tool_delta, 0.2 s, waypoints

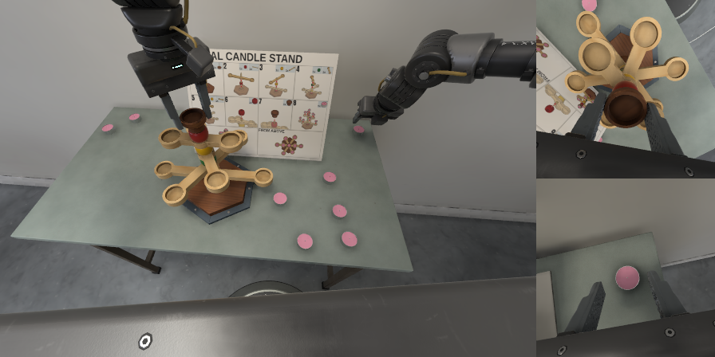R 324 459 553, 4 87 50, 100 0 -8, 55. L -147 265 330, 0 100 0, -83 0 -56, 49. Base. Head -4 55. Camera 1269, 0 82 57, 100 0 0

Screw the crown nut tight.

R500500500 L500500502500500545510 B500500500 E501500
